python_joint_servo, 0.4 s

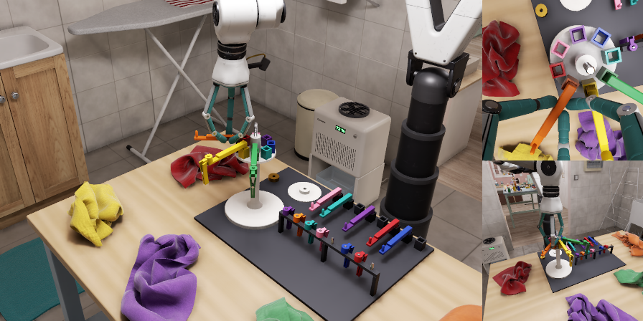R joints 105 39 -114 101 96 -77 18, 600 -207 220, 1 -6 -100, 76 65 -4, 11, tips 0 -15 199, 7 7 198, -8 7 197. Torso joints 486. Base. Camera 1308 514 803, -61 -58 -54, -69 72 0
arm.servo_j([1.829, 0.689, -1.984, 1.767, 1.675, -1.346, 0.317])
arm.gripper.move(0.011)
arm.move_thumb(0.000, -0.015, 0.199)
arm.move_index(0.007, 0.007, 0.198)
arm.move_middle(-0.008, 0.007, 0.197)
torso.move(0.486)
base.move(0.000, 0.000, 0.000)

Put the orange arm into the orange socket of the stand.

arm.servo_j([1.837, 0.691, -1.977, 1.759, 1.686, -1.359, 0.306])
arm.gripper.move(0.013)
arm.move_thumb(0.000, -0.016, 0.199)
arm.move_index(0.009, 0.007, 0.198)
arm.move_middle(-0.010, 0.008, 0.197)
